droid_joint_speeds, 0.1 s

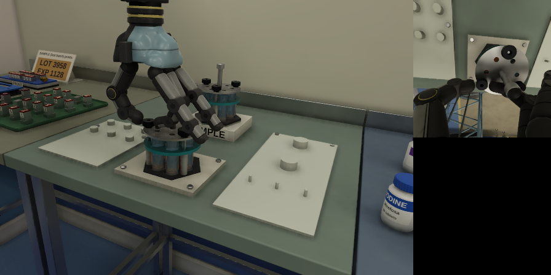R joints -9 91 -40 120 122 48 -22, 401 -245 94, -1 0 -100, -20 -98 0, 26, tips 0 -26 157, 30 124 157, 0 23 160, -30 121 160. Torso joints 955. Camera -119 -462 295, 91 18 -37, 21 -98 4

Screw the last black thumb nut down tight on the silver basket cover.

[0.00, 0.00, 0.00, 0.00, 0.00, 0.00, 0.00, 0.83, 0.000, 0.000, 0.000, 0.000, 0.000, 0.000, 0.000, 0.000, 0.000, 0.000, -0.013, 0.010, 0.000]
